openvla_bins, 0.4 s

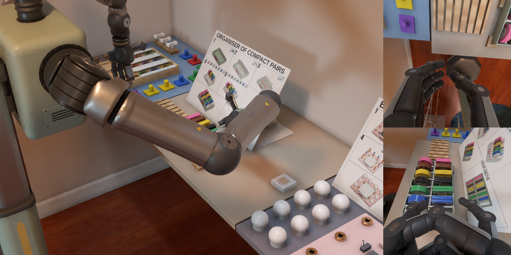R 110 1 1673, -35 18 92, 80 -45 39, 61, tips 0 -48 142, 23 -44 48, 0 31 147, -23 -45 45. L -234 -161 1821, 3 84 55, 54 45 -72, 10, tips 0 15 145, 23 -13 147, 0 -13 147, -23 -13 146. Base. Camera 1020, -3 -84 -55

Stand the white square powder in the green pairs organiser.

157 145 101 113 121 40 123 128 128 128 128 128 128 128 128 128 128 128 128 128 128 128 128 128 128 20 128 128 128 128 128 128 128 128 128 128 128 128 128 128 128
